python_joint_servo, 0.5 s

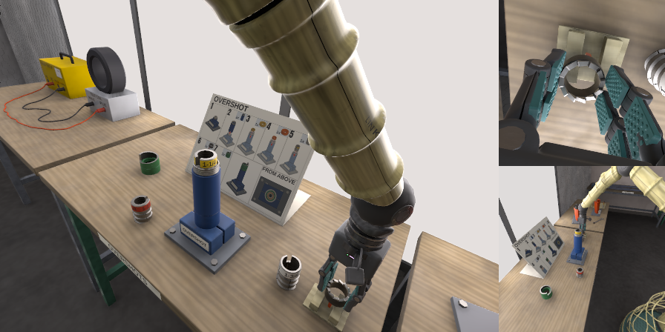R joints 136 39 -38 83 7 -41 -27, 550 -853 59, -1 0 -100, 50 87 0, 45. Torso joints 621. Camera 209 -712 520, 83 16 -53, 23 -97 7
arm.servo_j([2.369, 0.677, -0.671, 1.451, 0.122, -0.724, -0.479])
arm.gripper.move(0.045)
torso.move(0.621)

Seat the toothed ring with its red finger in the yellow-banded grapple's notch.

arm.servo_j([2.509, 0.538, -0.739, 1.546, 0.127, -0.798, -0.474])
arm.gripper.move(0.032)
